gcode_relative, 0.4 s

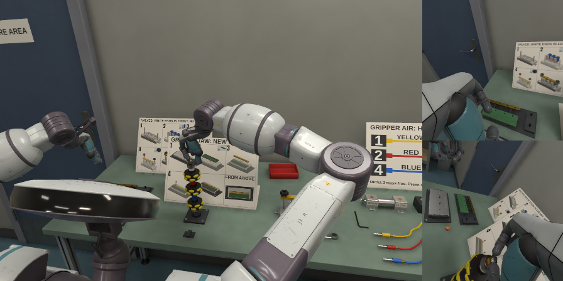R 735 8 259, 1 0 -100, 65 76 1, 5, tips 24 40 133, 26 77 135, 9 54 92. L 671 372 278, 24 -27 -93, -75 -66 0, 15, tips 24 -33 133, 26 -83 136, 9 -54 93. Base. Camera -213 -333 798, 88 24 -41, 23 -97 -6

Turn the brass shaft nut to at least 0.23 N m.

T1 G91 G1 X-0.3 Y-0.7 Z0.3 A-0.1 B0.3 C-7.3 S0.6
T1 M100 (thumb) 0.1 2.5 0.1
T1 M100 (index) 0.2 -2.7 0.1
T2 G91 G1 X0.0 Y0.0 Z0.0 A0.0 B0.0 C0.0 S15.6
